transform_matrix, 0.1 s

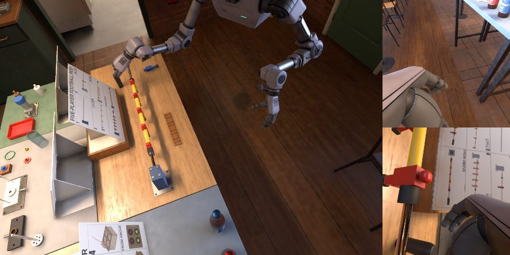R 588 -480 1003, 11 -68 -73, 97 23 -7, 51, tips 15 14 125, 23 79 126, 5 80 125, -11 40 66, -27 38 59. L 301 346 915, 29 -42 -86, -35 -88 31, 96, tips 15 12 123, 26 -105 124, 5 -106 125, -16 -106 122, -40 -102 103. Base. Camera 989 637 1873, -35 -45 -82, -68 73 -11
right matrix: -0.212 0.972 0.105 0.588 0.702 0.226 -0.676 -0.480 -0.680 -0.069 -0.730 1.003; gripper: 0.051; thumb: 0.015 0.014 0.125; index: 0.023 0.079 0.126; middle: 0.005 0.080 0.125; ring: -0.011 0.040 0.066; little: -0.027 0.038 0.059
left matrix: 0.890 -0.353 0.289 0.301 -0.213 -0.881 -0.422 0.346 0.404 0.314 -0.859 0.915; gripper: 0.096; thumb: 0.015 0.012 0.123; index: 0.026 -0.105 0.124; middle: 0.005 -0.106 0.125; ring: -0.016 -0.106 0.122; little: -0.040 -0.102 0.103
base: 0.000 0.000 0.000

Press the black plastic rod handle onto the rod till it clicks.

right matrix: -0.295 0.929 0.224 0.588 0.686 0.369 -0.627 -0.498 -0.665 -0.032 -0.746 1.000; thumb: 0.015 0.015 0.125; index: 0.024 0.079 0.126; ring: -0.012 0.040 0.066
left matrix: 0.890 -0.353 0.290 0.301 -0.213 -0.882 -0.421 0.345 0.404 0.313 -0.859 0.915
